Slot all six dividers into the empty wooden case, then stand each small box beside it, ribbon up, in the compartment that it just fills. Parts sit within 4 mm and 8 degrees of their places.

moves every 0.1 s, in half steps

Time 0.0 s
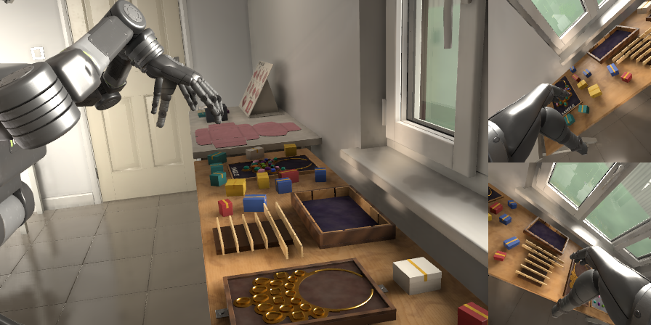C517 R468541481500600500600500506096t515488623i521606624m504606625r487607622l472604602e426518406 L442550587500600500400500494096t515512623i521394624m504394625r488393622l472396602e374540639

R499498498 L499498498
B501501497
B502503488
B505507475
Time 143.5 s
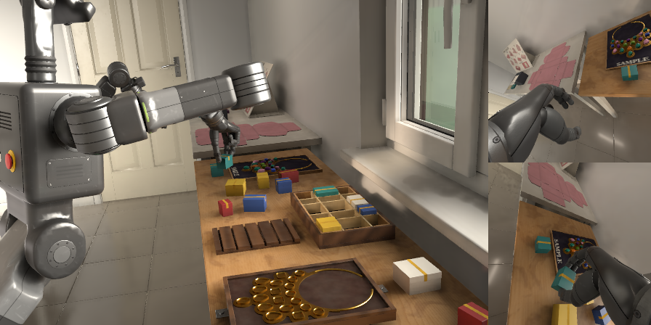C517 R476592594500600500546500589042t515518624i523574625m506575625r490540560l479539554e500528499 L414574645500600500429500430047t515484625i524422625m506422626r490460566l478461559e336574623

R618498420501476502500e535510382
R616498421501474502500t500509499r500501498l500501499e523510391
R619496422500474500500e515512399
R616496424500474500500e507512412
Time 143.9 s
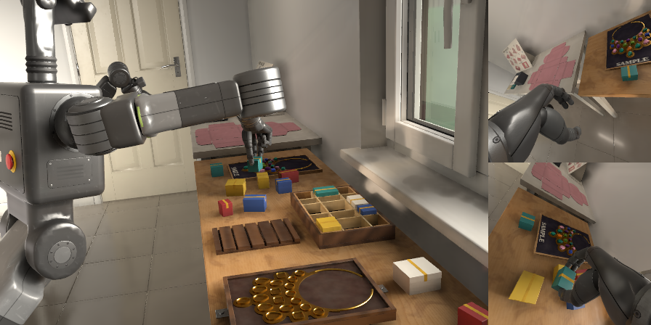C517 R503591577500600500528500596042t515518624i524575626m506575625r490541557l479540552e505530476 L415574645500600500429500430047t515484625i524422625m506422626r490460566l478461559e336574623

R614498423500474500500r499501499l500501499
R617498423499474498500
R616498424499474498500
R614500423499474498500
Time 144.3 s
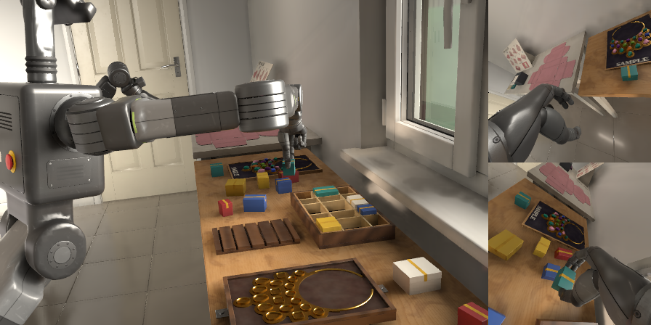C517 R527591561500600500511500599042t515518624i524575626m506575625r490542556l478541551e506535462 L415574644500600500429500430047t515484625i524422626m506422626r490460566l478461559e336574623

R613498424502474499500e499520486
R610498426502476499500e501516504
R602500432499476498500e502516526
R586506441499480498500e503516538
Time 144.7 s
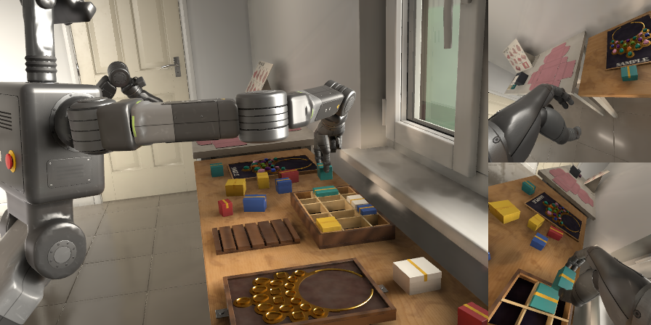C517 R550591546500600500494500600042t515518624i524575626m506575625r490542556l478541551e506539462 L415573644500600500429500430047t515484625i524422625m506422626r490460566l478461559e336574623

R563512458499484498500
R540516473
R516518488499496498500
R502516496
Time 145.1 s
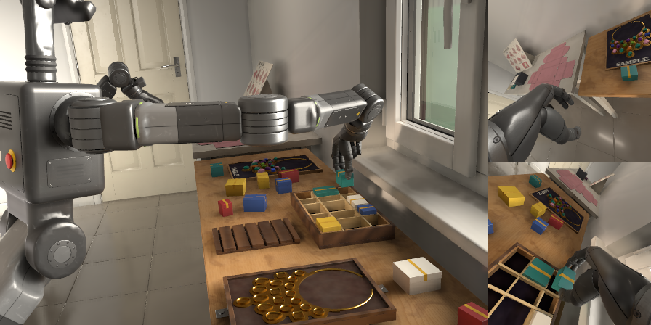C517 R559595540500600500487500599042t515518624i524575626m506575625r490542556l478541551e506542468 L415574644500600500429500430047t515484625i524422625m506422626r490460566l478461559e336574622

R497510500
R497506500
R497502500
R499500498
